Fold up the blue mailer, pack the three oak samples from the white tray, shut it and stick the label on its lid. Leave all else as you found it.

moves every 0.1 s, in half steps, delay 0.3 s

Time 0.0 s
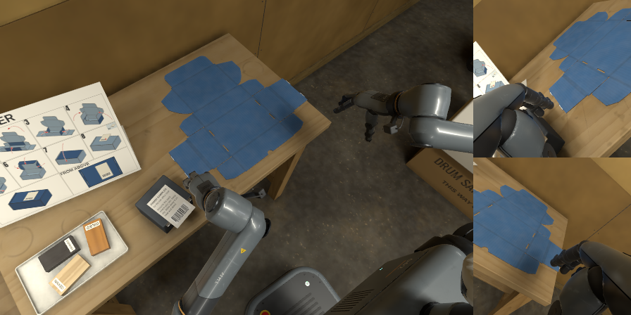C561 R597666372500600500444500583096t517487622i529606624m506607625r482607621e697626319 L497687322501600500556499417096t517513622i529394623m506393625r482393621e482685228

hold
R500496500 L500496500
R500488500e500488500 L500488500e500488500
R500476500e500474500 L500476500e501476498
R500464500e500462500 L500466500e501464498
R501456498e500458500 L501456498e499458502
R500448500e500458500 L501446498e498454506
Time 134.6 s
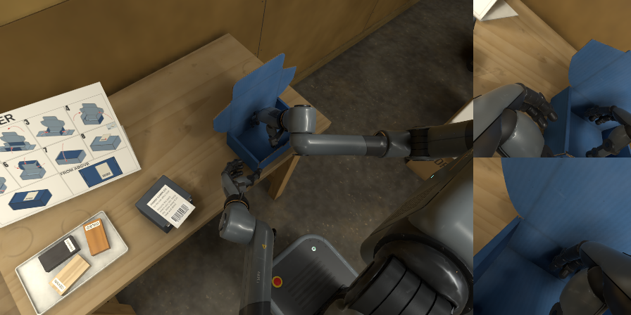C561 R539705386500600500442500582083t517497624i528596624m506596624r483597621e643665356 L524695347563531571576459450052t517488623i527420624m506419625r484419621e522647215

hold
hold
hold
hold
B501500500
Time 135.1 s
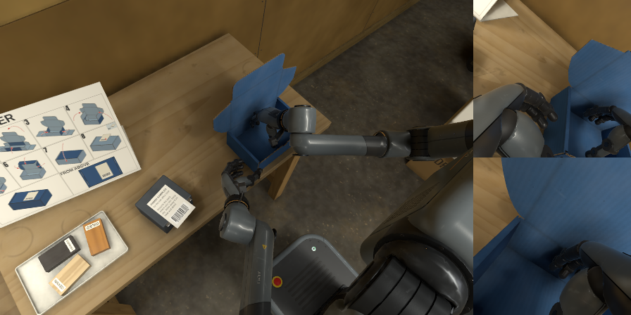C561 R539705386500600500442500582083t517497624i528596624m506596624r483597621e643665356 L525695347563531571576459450052t517488623i527420624m506419625r484419621e522647215

B503500500
B505500500
B507500500
B508500500
B509500500
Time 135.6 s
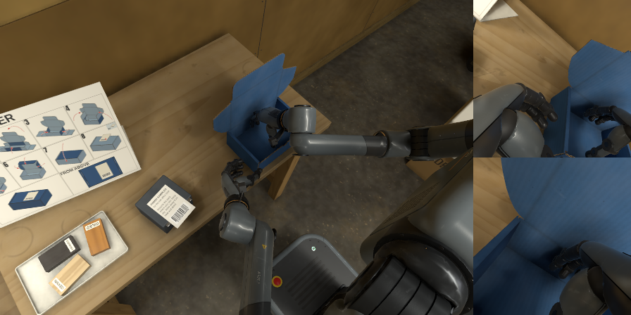C561 R539705386500600500442500582083t517497624i528596624m506596624r483597621e643665357 L524694347563531571576459450052t517488623i527420624m506419625r484419621e522647215

B509500500
B510500500
B510500500
B510500499
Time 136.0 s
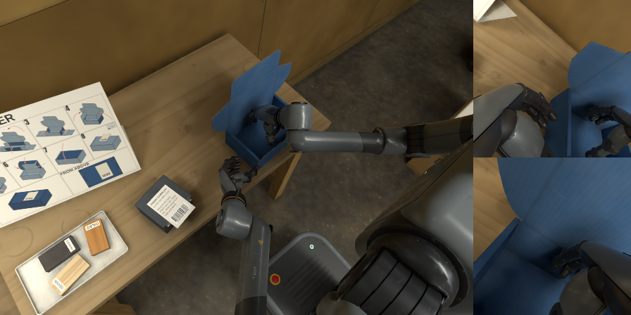C561 R537705389500600500442500581083t517497624i528596624m506596624r483597621e641666359 L522695350563531571576459450052t517488623i527420624m506419625r484419621e520647218

B510500499
B510500500
B509500500
B507500500
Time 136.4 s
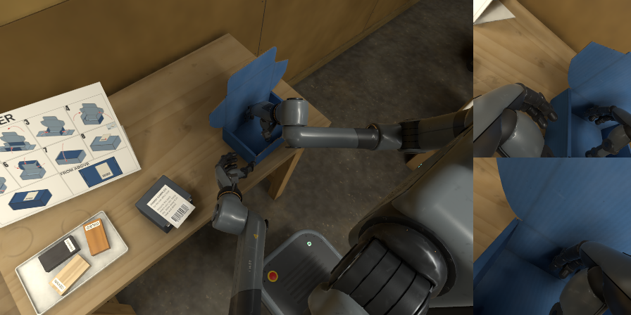C561 R534705392500600500442500582083t517497624i528596624m506596624r483597621e638665363 L519695353563531571576459450052t517488623i527420624m506419625r484419621e517647221

B506500500
B505500500
B503500500
hold
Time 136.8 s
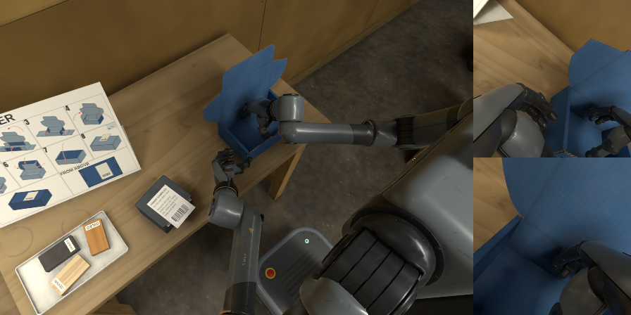C561 R532705395500600500442500582083t517497624i528596624m506596624r483597621e636665365 L517695357563531571576459450052t517488623i527420624m506419625r484419621e515647224

B502500500
B504500500
B506500500
B508500500
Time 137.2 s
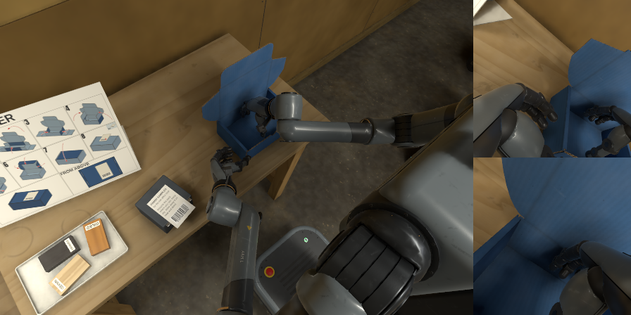C561 R531705396500600500442500582083t517497624i528596624m506596624r483597621e635665367 L516695358563531571576459450052t517488623i527420624m506419625r484419621e514647225

B508500500
B506500500
B503500500
hold
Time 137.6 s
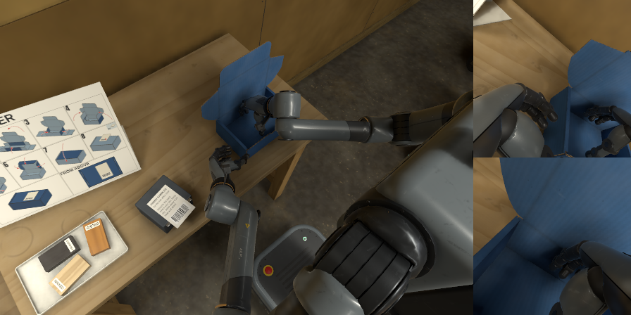C561 R529705398500600500442500582083t517497624i528596624m506596624r483597621e633666368 L515695359563531571576459450052t517488623i527420624m506419625r484419621e512647227

hold
hold
hold
R509462491
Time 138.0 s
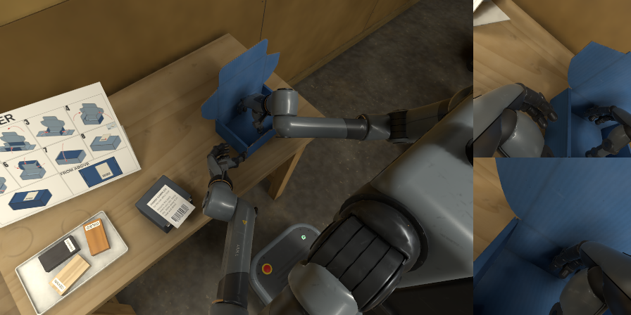C561 R528705400500600500442500582083t517497624i528596624m506596624r483597621e632665370 L514695361563531571576459450052t517488623i527420624m506419625r484419621e511647229

R516422482
R518402479
R515408483
R507444490
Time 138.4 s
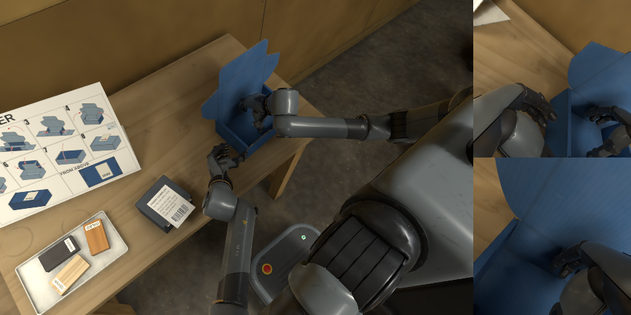C561 R529702399500600500442500582083t517497624i528596624m506596624r483597621e633666370 L514695361563531571576459450052t517488623i527420624m506419625r484419621e511647229

R502478497
hold
hold
R536498526t500502500i500496500m500497500r500498500e535496510 L488492496479494512500t500502500i500497500m500498500r500497500
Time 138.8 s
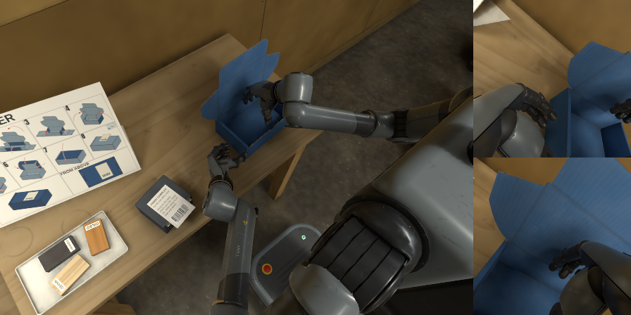C561 R532685395500600501442499582083t517497624i528596624m506596624r483597621e632665370 L514695361563531571576459450052t517488623i527420624m506419625r484419621e511647228

R571496552t500508500i499490500m500491500r501492500e569492513 L474486491458486524500t500508500i501491500m500492500r499492500
R588494566495494504500t500511500i499487500m500488500r501488500e586490511 L469480492450482528500t500513500i501486500m500487500r499487500
R587494568490488507500t500511500i499494500m500488500r501488500e590486506 L469480492449482530500t500517500i501484500m500484500r499486500
R578494569482478514500t500504500i499494500m500495500r500495500e592478506 L467482491449484530500t500517499i501485500m500483500r499487500
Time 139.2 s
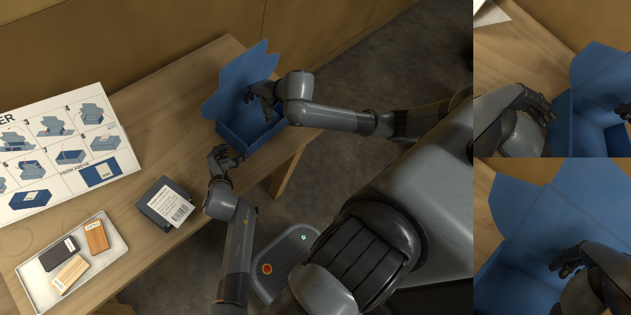C561 R534684397500600500442500582082t517497624i528595624m506596624r483597621e635665371 L512695360561537570578458454053t517488623i527419624m506418625r484418621e511646228

R574492571475470521500t500503500m500497500r500496500 L466484492449484530500t500512498i501489499m500487500r499487500
R573492573468464526500t500503500 L466484492449484530500
R570492573467462528500 L469484495449484530500
R569490575469466529500t500504500i500497500m500498500 L468486494448482531500
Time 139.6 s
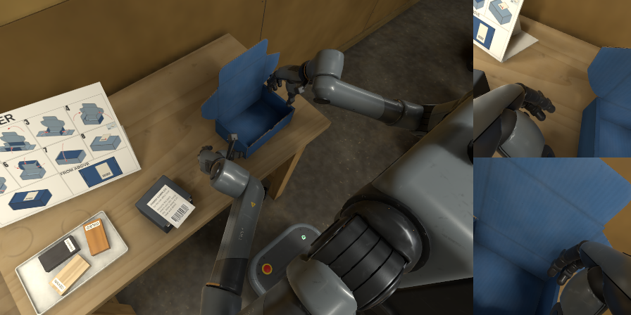C561 R552683411495600492435502576058t517509624i527584625m506582624r484584621e654662373 L505692358541572556591464479090t516507623i529399624m506400625r483402621e503644235

R559492572469472529500t500501500i500500501m500499500 L466488495449482530500
R533496566468490531500i500501500 L459488488452484525500
R508500560468510531500i500501500 L446490478460484521500e480486555
R491504553468526531500 L425494457473482513500e480476507
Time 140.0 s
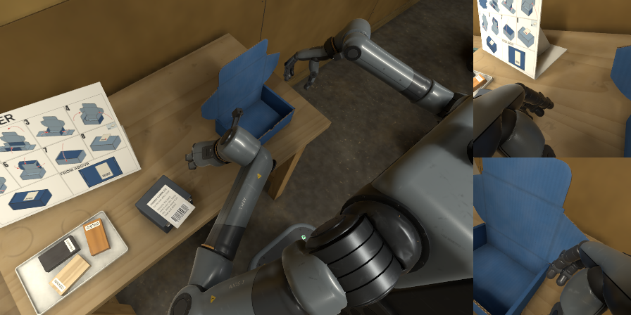C561 R567681426482593467416503555052t517512624i527580625m506581624r484582621e667654377 L497689355518594529598481502096t516513622i529394623m506393625r482393621e497647253

R481506550468534531500 L405496441487482508500e482472464
R477510548467538528500 L394498428495482504500e484466441
R477512548467538528500 L389498424499482502500e489464437
R476514547467538528500 L388498426500480500500e492462440
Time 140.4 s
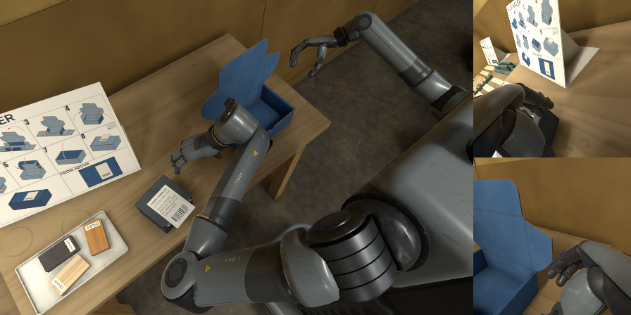C561 R570680439460576448418496557052t517512624i527581625m506581625r484582621e663654380 L485688350501600502598498518096t516513622i529394623m506393625r482393621e493644264

R479516542471536526500 L391500428500482500500e493464448
R488510526481524516500 L391500428500482500500e495464456
L391500426500482500500e496466465
L391498426500482500500e497472473
